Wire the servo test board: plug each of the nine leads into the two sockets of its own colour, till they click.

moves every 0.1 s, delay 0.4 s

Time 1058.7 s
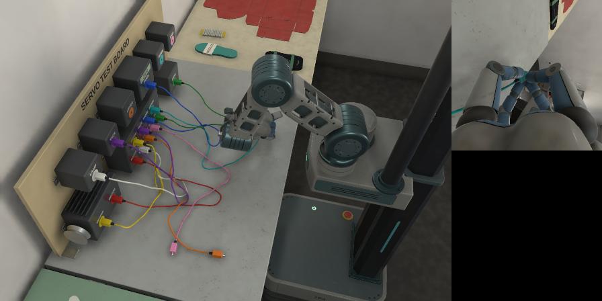C550 R539761505549553569580440489011t500480655i510500650m500510650r480500654e527668443

R497489502498497501500
R493477504496493502500
R489465507494489504500
R484459510492485504500
R477459513491478504500
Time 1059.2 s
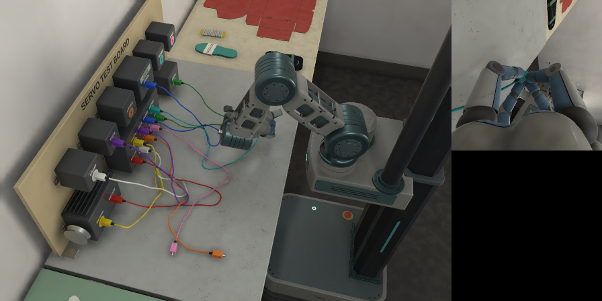C550 R538758504548554569580441491011t500480655i510500650m500510650r480500654e530664442

R471463515490473503500
R467471516490470502500t500515492i489500493m500489493r522500487
R465480517491469501500t500518490i484500489m500484489r527500483
R464485516493468501500t500522487i480500485m500480485r532500478
R463487516495468500500t500525485i476500481m500476481r536500474
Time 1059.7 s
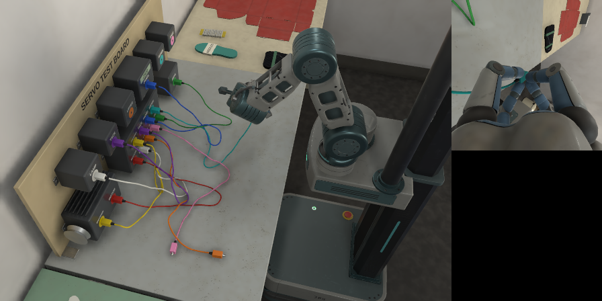C550 R529740509524566571582447522011t500480655i510500650m500510650r480500654e549650443

R463488515497468500500t500528482i472500477m500473477r540500469
R463490515499467500500t500530479i469500472m500470472r543500463
R463491515501467501500
R464491514503467503500i470500473
R465490513504468505500m500470473
